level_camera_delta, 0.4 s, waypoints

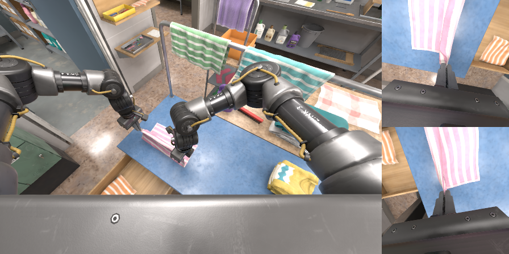R -44 636 245, -12 99 7, 54 0 84, 2. L -275 634 390, 0 100 0, -55 0 -84, 2. Base. Head 0 58. Camera 1626, 0 85 53, 100 0 0

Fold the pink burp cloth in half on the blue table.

R482475465500500500502 L483475466500500500503 B500500500 E500500
